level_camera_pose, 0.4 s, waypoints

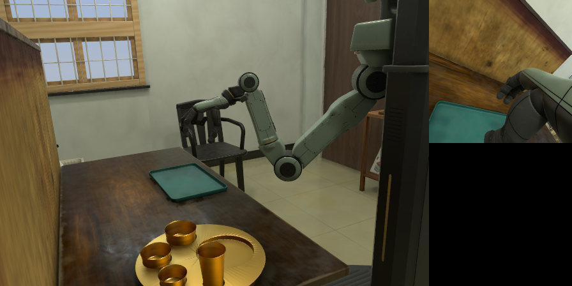R -71 276 1167, -31 95 -7, -95 -31 -1, 70, tips 20 12 148, 30 100 150, 8 101 150, -13 48 80. Base. Camera 1185, -1 25 97, 100 5 0
R482569542469595493405469499070t500500500i500500500m500500500r500500500 B500500500

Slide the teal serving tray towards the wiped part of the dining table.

R481565534463592491408462493070
